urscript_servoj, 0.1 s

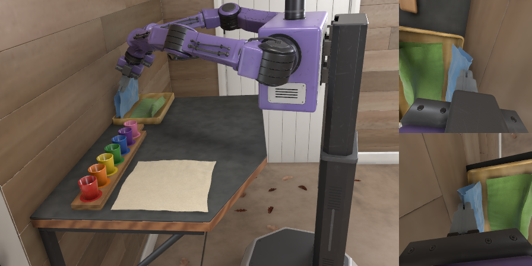R joints 103 16 61 48 -54 -61 -58, 761 -157 136, 48 12 -87, -84 -21 -49, 2. L joints 102 -5 62 42 72 78 -49, 718 17 136, 48 12 -87, 85 21 49, 2. Torso joints 751. Base. Camera -93 1148 540, 36 -83 -42, -93 -36 -8
servoj([1.8061, 0.2861, 1.0577, 0.8386, -0.9491, -1.0586, -1.0207]) # right
rq_move(250) # right
servoj([1.7878, -0.0914, 1.0888, 0.7256, 1.2545, 1.3571, -0.8515]) # left
rq_move(250) # left
set_torso([0.751])
set_base([0.000, 0.000, 0.0000])

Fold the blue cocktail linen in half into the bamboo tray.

servoj([1.8145, 0.3539, 1.0513, 0.9715, -1.0476, -0.9826, -0.9646]) # right
rq_move(247) # right
servoj([1.8046, -0.0498, 1.0694, 0.8620, 1.2098, 1.3179, -0.7261]) # left
rq_move(247) # left
set_base([0.000, 0.000, -0.0001])
